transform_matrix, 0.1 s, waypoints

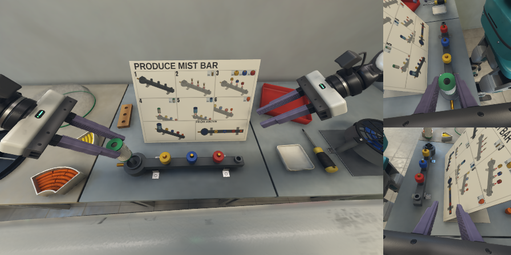R 406 -255 160, 9 68 -73, 99 -13 0, 45. L 316 191 174, 0 -62 -78, -100 0 0, 37. Base. Head -3 54. Camera 143 -4 483, 59 -3 -81, -5 -100 0
right matrix: 0.094 0.991 0.091 0.406 0.719 -0.131 0.682 -0.255 0.688 0.001 -0.725 0.160; gripper: 0.045
left matrix: 0.001 -1.000 0.002 0.316 -0.782 -0.002 -0.623 0.191 0.623 -0.001 -0.782 0.174; gripper: 0.037
base: 0.000 0.000 0.000
head: -0.052 0.943

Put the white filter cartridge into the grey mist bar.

right matrix: 0.094 0.991 0.091 0.406 0.719 -0.131 0.683 -0.254 0.689 0.002 -0.725 0.160
left matrix: -0.021 -1.000 -0.016 0.315 -0.775 0.027 -0.632 0.184 0.632 -0.001 -0.775 0.163; gripper: 0.034
head: -0.050 0.941
